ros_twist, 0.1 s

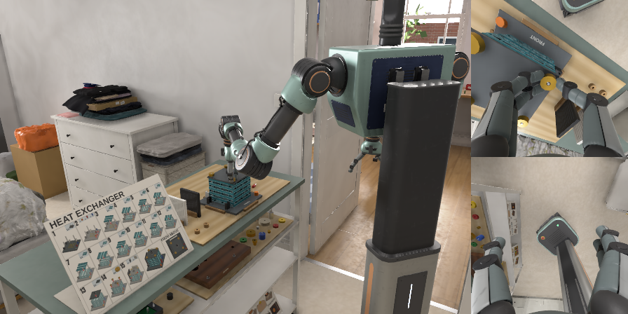R 384 -210 127, -1 0 -100, -64 -77 0, 126, tips 0 -80 143, 12 78 144, -12 79 144. L 455 396 153, 1 0 -100, -92 39 -1, 16, tips 0 17 144, 12 -16 145, -12 -15 145. Base. Camera -944 738 759, 91 -23 -33, -26 -97 -3

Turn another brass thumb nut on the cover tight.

right_twist: {linear: {x: 0.000, y: 0.000, z: 0.000}, angular: {x: 0.00, y: 0.00, z: 0.00}}
right_gripper: {position: 0.126}
right_thumb: {thumb_x: 0.000, thumb_y: 0.000, thumb_z: 0.000}
right_index: {index_x: 0.000, index_y: 0.000, index_z: 0.000}
right_middle: {middle_x: 0.000, middle_y: 0.000, middle_z: 0.000}
left_twist: {linear: {x: 0.000, y: 0.000, z: 0.000}, angular: {x: -0.01, y: 0.01, z: -0.32}}
left_gripper: {position: 0.001}
left_thumb: {thumb_x: 0.000, thumb_y: 0.000, thumb_z: 0.000}
left_index: {index_x: 0.000, index_y: 0.000, index_z: 0.000}
left_middle: {middle_x: 0.000, middle_y: 0.000, middle_z: 0.000}
cmd_vel: {linear: {x: 0.000, y: 0.000}, angular: {z: 0.00}}
